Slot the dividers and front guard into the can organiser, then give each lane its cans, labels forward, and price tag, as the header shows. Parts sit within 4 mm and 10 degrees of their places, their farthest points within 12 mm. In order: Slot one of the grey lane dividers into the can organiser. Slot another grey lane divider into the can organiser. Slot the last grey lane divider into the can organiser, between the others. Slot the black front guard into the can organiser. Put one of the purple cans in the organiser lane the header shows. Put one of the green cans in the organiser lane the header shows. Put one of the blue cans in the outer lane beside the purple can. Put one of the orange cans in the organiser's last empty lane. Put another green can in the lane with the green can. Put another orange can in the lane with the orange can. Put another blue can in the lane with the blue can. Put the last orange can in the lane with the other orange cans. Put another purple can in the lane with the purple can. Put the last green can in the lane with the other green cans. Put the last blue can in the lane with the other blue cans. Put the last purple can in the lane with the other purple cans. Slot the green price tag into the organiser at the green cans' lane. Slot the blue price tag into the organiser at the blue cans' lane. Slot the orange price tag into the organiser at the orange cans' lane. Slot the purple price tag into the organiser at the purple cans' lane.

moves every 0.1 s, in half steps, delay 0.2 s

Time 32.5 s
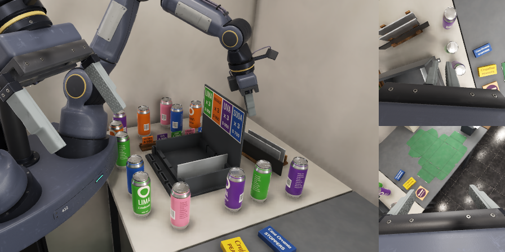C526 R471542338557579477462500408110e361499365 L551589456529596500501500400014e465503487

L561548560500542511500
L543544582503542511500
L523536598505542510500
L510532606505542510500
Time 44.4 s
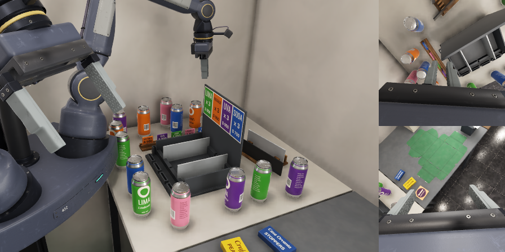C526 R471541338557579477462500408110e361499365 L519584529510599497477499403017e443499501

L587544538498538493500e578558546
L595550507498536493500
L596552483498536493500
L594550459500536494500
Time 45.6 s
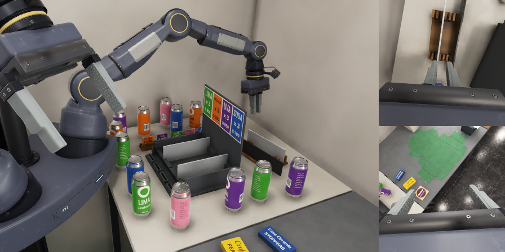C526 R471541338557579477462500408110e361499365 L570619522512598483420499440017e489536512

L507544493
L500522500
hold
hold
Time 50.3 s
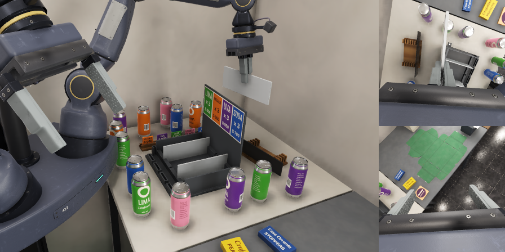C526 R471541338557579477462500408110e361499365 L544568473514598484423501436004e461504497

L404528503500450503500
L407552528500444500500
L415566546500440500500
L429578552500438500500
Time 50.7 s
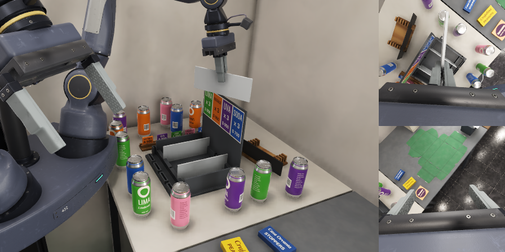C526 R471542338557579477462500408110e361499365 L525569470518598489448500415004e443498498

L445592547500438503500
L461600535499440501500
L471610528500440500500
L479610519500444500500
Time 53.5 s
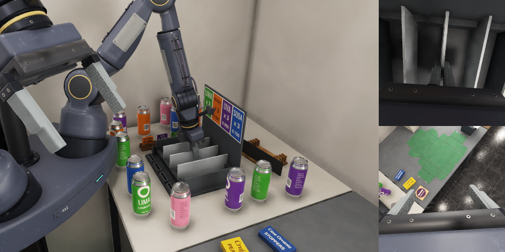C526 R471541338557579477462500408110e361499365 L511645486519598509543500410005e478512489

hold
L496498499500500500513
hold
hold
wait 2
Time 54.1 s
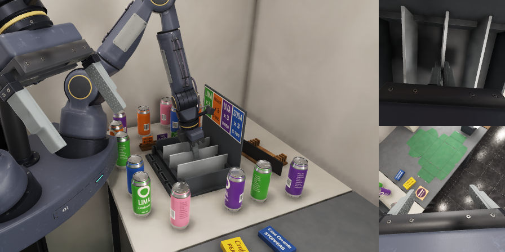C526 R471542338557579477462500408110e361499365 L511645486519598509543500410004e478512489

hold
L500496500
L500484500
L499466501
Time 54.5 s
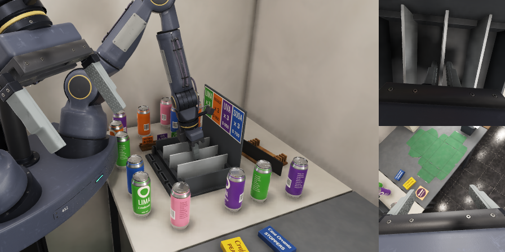C526 R471541338557579477462500408110e361499365 L511645486519598509543500410017e478512489

L497438503
L497416509
L495402526
L494404547
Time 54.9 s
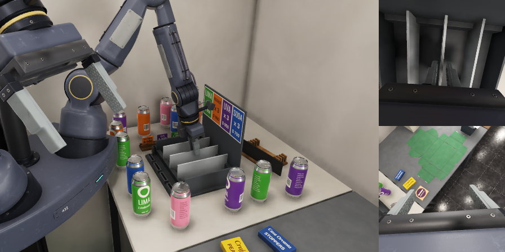C526 R471542338557579477462500408110e361499365 L511638486519598509543500410017e471509494

L494412568
L494430582
L493442595
L492452602500502500500
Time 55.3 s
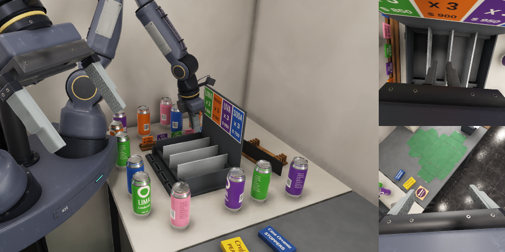C526 R471541338557579477462500408110e361499365 L510619495519598509543500410017e450501500

L492460608499510501500
L493466609500518503500
L502468606500530506500
L514468599500540506500
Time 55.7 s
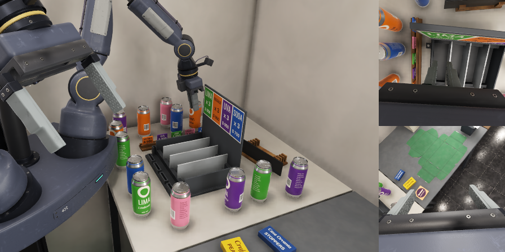C526 R471541338557579477462500408110e361499365 L509608515519598508541499409017e440499500

L535470580499544507500
L554476554500544506500
L576480519500548506500
L589486490502552507500
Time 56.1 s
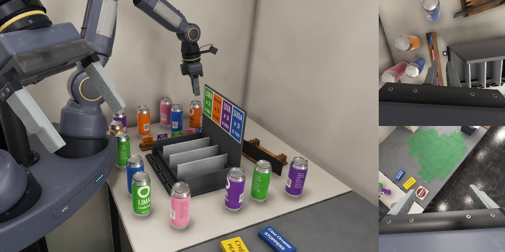C526 R471541338557579477462500408110e361499365 L512602535517599503518500402017e445500503

L598492463502558510500
L596502450503560508500
L592516446503560508500
L586532449504560507500
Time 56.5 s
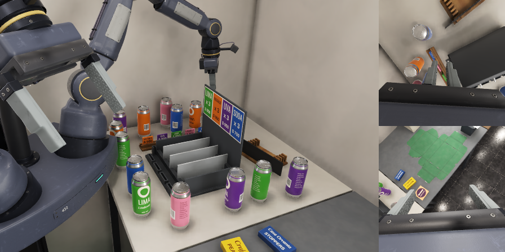C526 R471541338557579477462500408110e361499365 L529599535511599498482500402017e458507507

L576552454504556507500
L565570460504552504500e571562506
L546586472504546504500
L533600479504544504500
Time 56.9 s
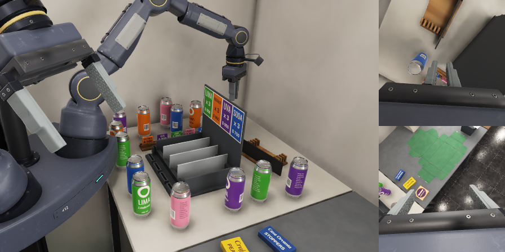C526 R471541338557579477462500408110e361499365 L548606524504600497443500418017e475518508

L521602487503534503500
L511592491503522500500
L503568497501512499500
L499546499
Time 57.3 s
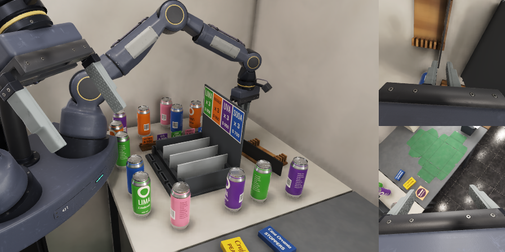C526 R471541338557579477462500408110e361499365 L556625520499600499421499439017e487531509

L500522500
hold
hold
L496496499
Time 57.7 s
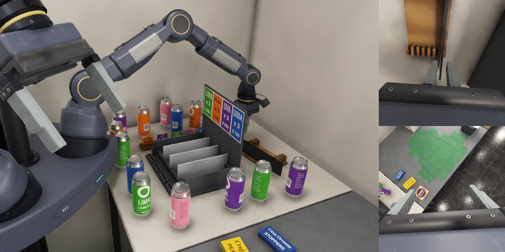C526 R471541338557579477462500408110e361499365 L556637519499600499418499443017e490537510

hold
hold
L504504493
L509510484
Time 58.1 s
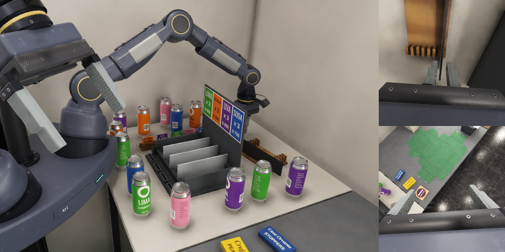C526 R471541338557579477462500408110e361499365 L556636519500600499418499443017e490536510

L518522470
L523528461
L527534454501500499500
L526532458
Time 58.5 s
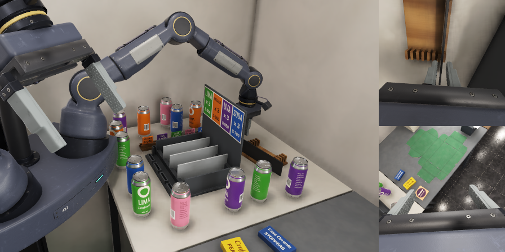C526 R471541338557579477462500408110e361499365 L558639516500600499418499443017e492539508

L519528468
L511522483
L503512494
L499504499500500500500
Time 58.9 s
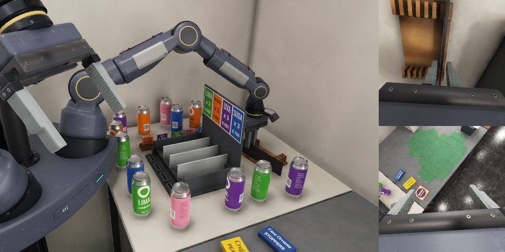C526 R471541338557579477462500408110e361499365 L564646508500600500418500443017e498545504

hold
hold
L499496499500500500483
hold
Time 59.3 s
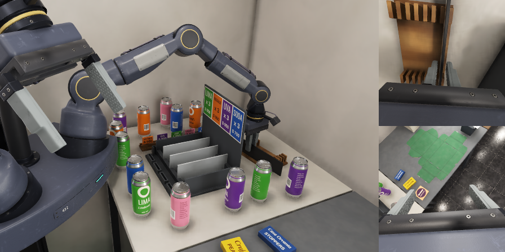C526 R471541338557579477462500408110e361499365 L564648507500600500418500443017e499546504

hold
hold
hold
hold
L497496500
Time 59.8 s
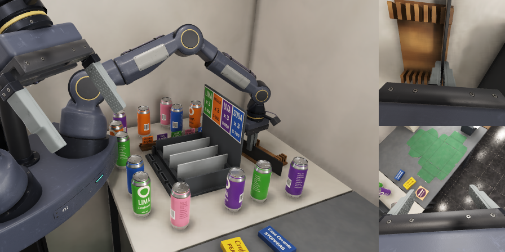C526 R471541338557579477462500408110e361499365 L564648507500600500418500443004e499546503

L497482500
L497462500
L499434499
L499410499
L499390499
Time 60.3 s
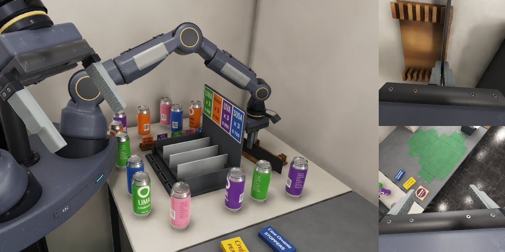C526 R471541338557579477462500408110e361499365 L564644507500600500418500443004e498544503

L497386497
L497384497
L496382499
L496380499
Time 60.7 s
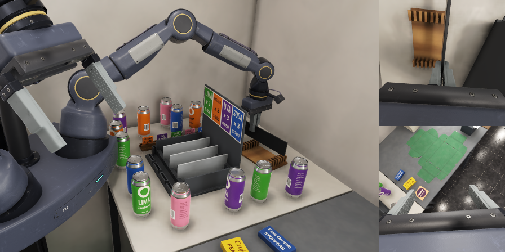C526 R471541338557579477462500408110e361499365 L564624507500600500418500443004e493534502

L491384497
L486382495
L477386492
L464390488
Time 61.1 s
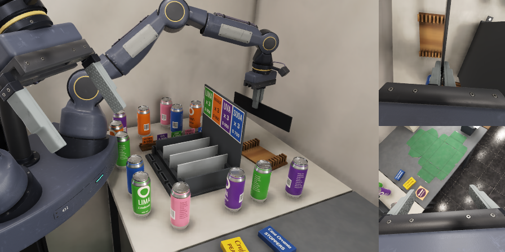C526 R471541338557579477462500408110e361499365 L564600507500600500418500443004e487526501

L450404483500502500500
L431430477
L414458471500504500500
L400486466
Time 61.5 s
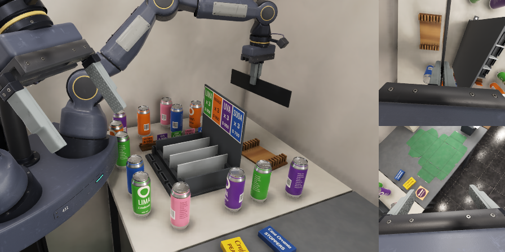C526 R471541338557579477462500408110e361499365 L557579505500600500418500443004e479516499

L393500465499506501500
L390506462499506501500
L388506461500506500500
L390506459500506500500
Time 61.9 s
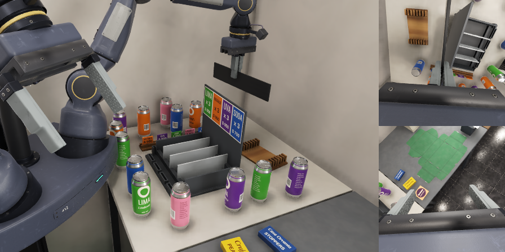C526 R471541338557579477462500408110e361499365 L538574499500600500416500446004e461505499

L388508458499506501500
L390512459499506501500
L393518459499506501500
L396526459500506500500
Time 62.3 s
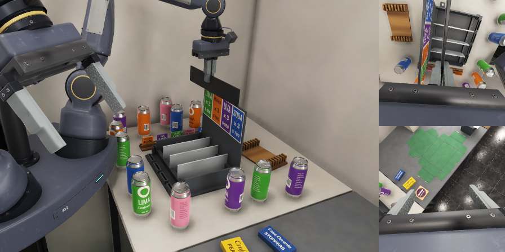C526 R471541338557579477462500408110e361499365 L516576491501600500414501449004e440498499

L401538462501506501500
L417560468500506503500
L433582472499506501500
L450598480499506501500
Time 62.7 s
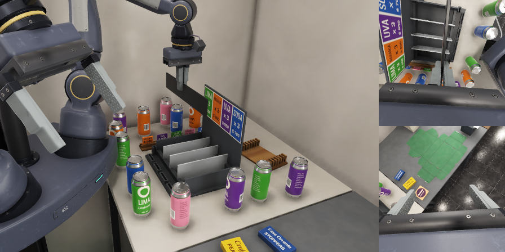C526 R471541338557579477462500408110e361499365 L495582483501600501412501453004e422497499

L464604485
L477610492500502500500
L484614496
L491608497
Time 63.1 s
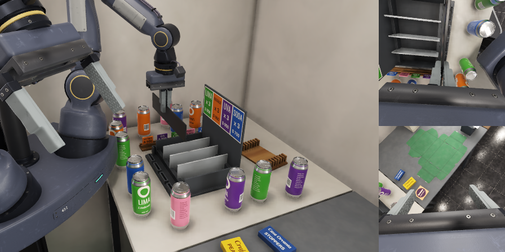C526 R471541338557579477462500408110e361499365 L484601478500600500410500456004e423497499

L494596497
L496572499
L496550499
L499522499
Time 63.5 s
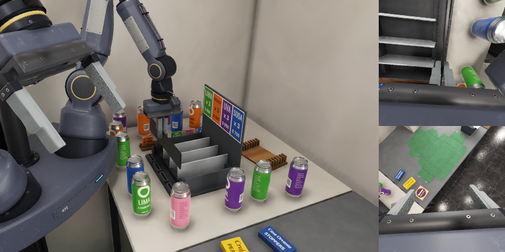C526 R471541338557579477462500408110e361499365 L482623477500600500410500457004e444499499

L499506499
hold
hold
hold
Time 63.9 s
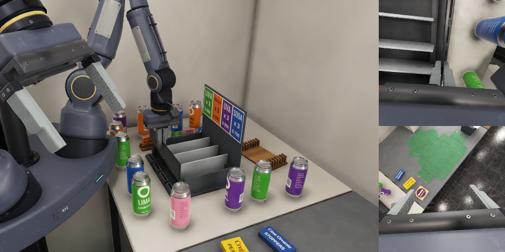C526 R471541338557579477462500408110e361499365 L481630477500600500410500457004e453501499

hold
L500498503
L500500503
L500500503
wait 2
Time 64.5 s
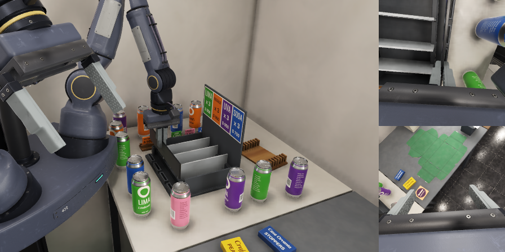C526 R471541338557579477462500408110e361499365 L481630477500600500410500457004e453502499

hold
L503508503
L507520504500502500500e529514508
L511532505
L511536505
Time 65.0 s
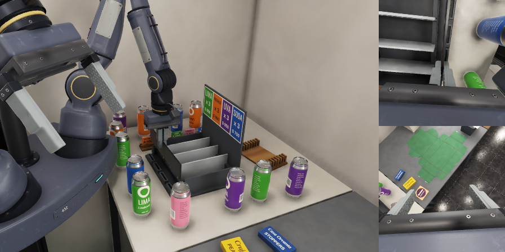C526 R471541338557579477462500408110e361499365 L482631478500600500410500457004e454502499

L507536504
L501532501
L500534500499500499500
L497536500
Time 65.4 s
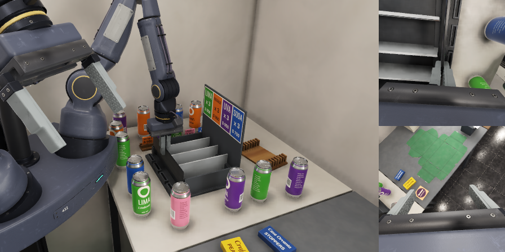C526 R471541338557579477462500408110e361499365 L484639479500600500409500458004e464506500

L499538501
L500532500
L500520500
hold
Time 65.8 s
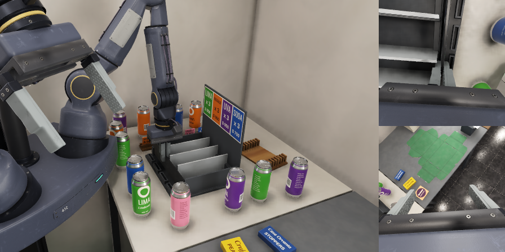C526 R471541338557579477462500408110e361499365 L484645479500600499410500457004e472510497

L499504501
hold
hold
L499502501501500501513
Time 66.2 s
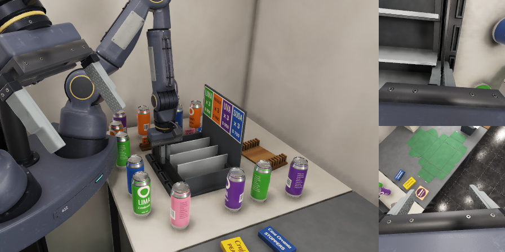C526 R471541338557579477462500408110e361499365 L484647479501600499409500457004e475512495

hold
hold
hold
hold
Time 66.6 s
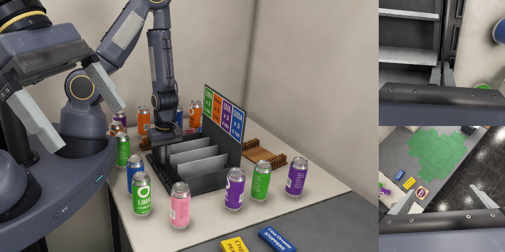C526 R471542338557579477462500408110e361499365 L484647479500600499409500457009e475512495

hold
L499496499
L499480499
L499462499
L497450494
